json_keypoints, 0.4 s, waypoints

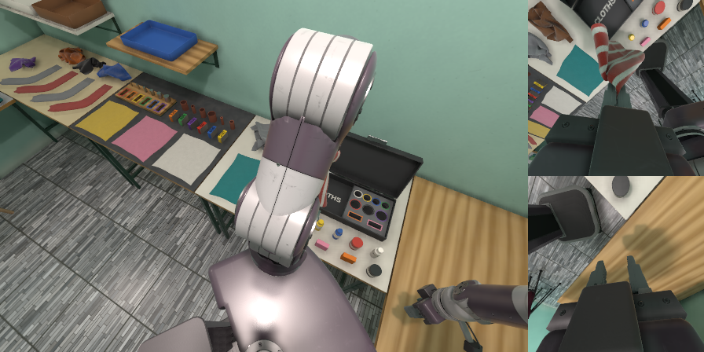R 386 -79 963, 0 0 -100, 100 0 0, 40. L 279 370 1201, -1 0 -100, -31 -95 0, 6. Base. Head 66 57. Camera -30 65 1724, 22 49 -84, 91 -41 0
{"right": {"points": [386.0, -79.2, 1082.9, 356.1, -78.9, 962.9, 416.1, -79.0, 962.9]}, "left": {"points": [280.1, 369.9, 1321.4, 275.0, 358.0, 1201.4, 283.0, 382.7, 1201.4]}, "base": [0.0, 0.0, 0.000], "head": [1.148, 0.999]}

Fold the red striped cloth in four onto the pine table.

{"right": {"points": [386.0, -79.2, 1083.0, 356.0, -78.8, 962.9, 416.0, -78.9, 963.0]}, "left": {"points": [308.5, 324.4, 1321.5, 302.2, 314.6, 1201.6, 314.2, 333.3, 1201.5]}, "head": [1.147, 0.999]}
